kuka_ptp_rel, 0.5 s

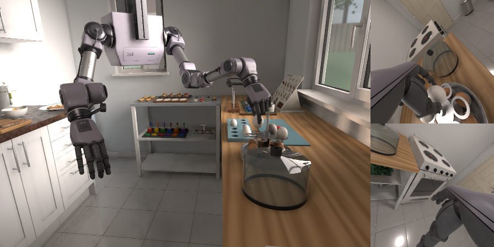R joints 22 23 85 23 -71 -2, 592 -425 986, 0 0 -100, 100 0 0, 96, tips 15 -12 123, 26 105 124, 5 106 125, -16 106 122, -40 102 103. L joints 44 -9 64 -1 -72 -30, 702 181 1035, 7 21 -98, -87 50 4, 23, tips 14 -20 124, 23 -70 125, 5 -44 63, -12 -42 56, -28 -40 51. Torso joints 575. Base. Camera 1246 -578 1276, -78 57 -27, 60 80 -4

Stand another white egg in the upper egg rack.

R: PTP_REL {A1 0.09, A2 -0.02, A3 -0.09, A4 -0.01, A5 0.02, A6 -0.04}
L: PTP_REL {A1 4.66, A2 -0.02, A3 -12.23, A4 0.73, A5 7.35, A6 -1.29}
L: GRIP(7.7)
